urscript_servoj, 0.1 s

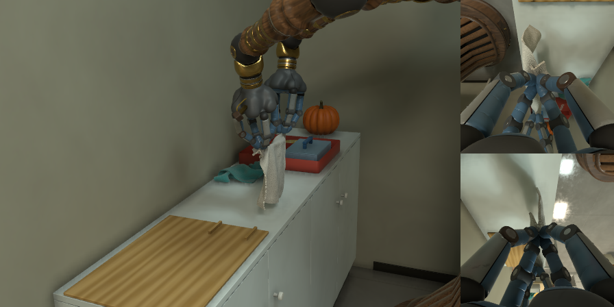R joints -74 96 115 101 104 72 13, 598 136 1002, 0 27 -96, -72 67 19, 3, tips 0 -11 180, 15 3 179, 4 11 181, -5 1 181. L joints 67 90 -109 112 95 -61 -93, 597 310 1000, 0 -28 -96, 70 69 -20, 3, tips 0 10 179, 12 -2 178, -3 -13 178, -8 0 180. Torso joints 444. Base. Camera 56 1579 1391, 43 -85 -29, -90 -44 -4
servoj([-1.2947, 1.6769, 2.0006, 1.7689, 1.8136, 1.2599, 0.2272]) # right
rq_move(252) # right
set_thumb([0.000, -0.011, 0.180]) # right
set_index([0.015, 0.003, 0.179]) # right
set_middle([0.004, 0.011, 0.181]) # right
set_ring([-0.005, 0.001, 0.181]) # right
servoj([1.1719, 1.5691, -1.9104, 1.9544, 1.6537, -1.0567, -1.6299]) # left
rq_move(251) # left
set_thumb([0.000, 0.010, 0.179]) # left
set_index([0.012, -0.002, 0.178]) # left
set_middle([-0.003, -0.013, 0.178]) # left
set_ring([-0.008, 0.000, 0.180]) # left
set_torso([0.444])
set_base([0.000, 0.000, 0.0000])

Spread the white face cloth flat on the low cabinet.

servoj([-1.2934, 1.6604, 2.0174, 1.7650, 1.8334, 1.2476, 0.2193]) # right
rq_move(255) # right
set_thumb([0.000, 0.007, 0.169]) # right
set_index([-0.009, 0.000, 0.164]) # right
set_middle([0.000, -0.016, 0.163]) # right
set_ring([0.022, 0.000, 0.165]) # right
servoj([1.1713, 1.5491, -1.9274, 1.9470, 1.6307, -1.0481, -1.6312]) # left
rq_move(255) # left
set_thumb([0.000, -0.005, 0.169]) # left
set_index([-0.009, 0.000, 0.164]) # left
set_middle([0.000, 0.009, 0.164]) # left
set_ring([0.017, 0.000, 0.162]) # left
set_base([0.000, 0.000, -0.0003])
